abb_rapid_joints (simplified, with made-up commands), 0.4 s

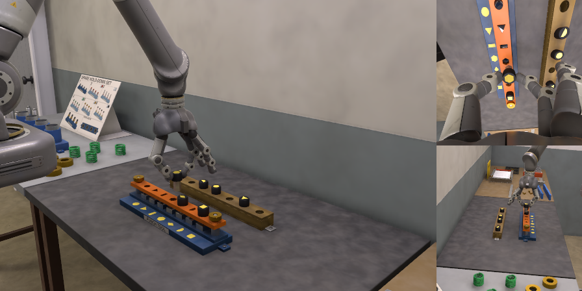R joints -4 25 -18 127 7 33 -23, 471 -87 998, 2 -1 -100, 98 -19 2, 23, tips 0 -25 175, 30 100 174, 0 22 178, -30 94 176. Torso joints 878. Camera -182 -915 1382, 67 69 -29, 71 -70 0
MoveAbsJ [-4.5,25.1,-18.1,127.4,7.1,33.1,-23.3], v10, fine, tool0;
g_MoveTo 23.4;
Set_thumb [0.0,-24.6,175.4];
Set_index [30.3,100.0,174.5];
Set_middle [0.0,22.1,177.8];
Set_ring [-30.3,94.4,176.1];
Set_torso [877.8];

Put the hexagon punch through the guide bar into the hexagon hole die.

MoveAbsJ [-4.4,27.2,-16.8,128.8,9.8,29.5,-22.0], v80, fine, tool0;
g_MoveTo 8.9;
Set_thumb [0.0,-12.1,171.3];
Set_index [30.3,98.3,175.3];
Set_middle [0.0,3.0,170.1];
Set_ring [-30.3,94.2,176.2];
